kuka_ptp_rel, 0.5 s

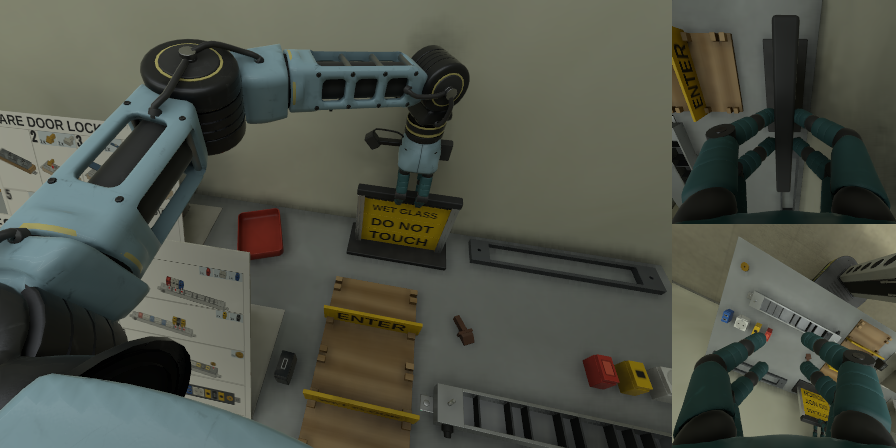R joints 115 80 -81 122 -67 115 93, 341 -321 348, 0 0 -100, -70 71 0, 35, tips 19 -26 131, 19 26 131, -19 26 131, -19 -26 131. L joints 98 24 -102 72 -80 83 63, 562 116 172, -1 -2 -100, 96 29 -1, 15, tips 18 16 130, 19 -15 131, -19 -15 131, -19 16 131. Torso joints 705. Base. Head 29 50. Camera 123 34 600, 56 31 -77, 48 -88 0

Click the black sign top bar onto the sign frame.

R: PTP_REL {A1 -0.12, A2 -0.03, A3 -0.09, A4 -0.25, A5 -0.18, A6 -0.05, A7 -0.26}
R: GRIP(35.5)
L: PTP_REL {A1 4.47, A2 0.86, A3 2.29, A4 2.13, A5 2.36, A6 4.95, A7 1.52}
L: GRIP(53.0)
L: SET_thumb({thumb_x -0.1, thumb_y 23.6, thumb_z 2.1})
L: SET_index({index_x 0.0, index_y -24.7, index_z 2.0})
L: SET_middle({middle_x 0.0, middle_y -24.6, middle_z 2.0})
L: SET_ring({ring_x 0.0, ring_y 25.2, ring_z 2.0})
